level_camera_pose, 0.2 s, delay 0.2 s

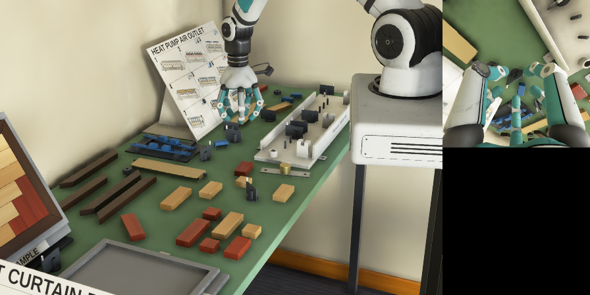R 36 608 1640, 0 100 -1, -51 0 -86, 54, tips 0 -35 146, 33 -10 147, 21 28 146, -21 28 147, -33 -11 146. Base. Camera 688, -1 40 92, 100 3 0
R509652660500600499449500414054t500500500i500500500m500500500r500500500l500500500 B500500500

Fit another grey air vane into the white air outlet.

R506655660500600500449500414054l499500500
